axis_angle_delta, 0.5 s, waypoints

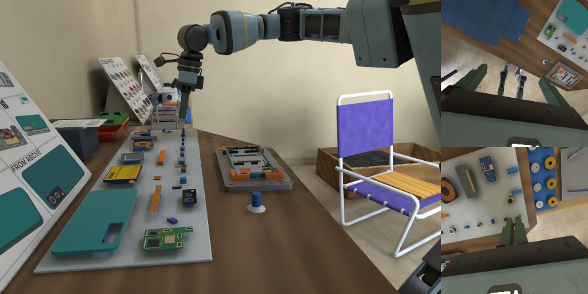R 463 -603 55, 16 -4 -99, -26 -97 0, 6. L 500 73 284, 0 0 -100, 0 -100 0, 110. Base. Camera 669 261 226, -33 -90 -30, -94 35 -1

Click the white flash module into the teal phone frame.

right position: -3.9 19.7 0.8; rotation: 0.64 -0.65 -0.41 0.3; gripper: 0.4
left position: 0.0 0.0 0.0
base: 0.0 0.0 0.0
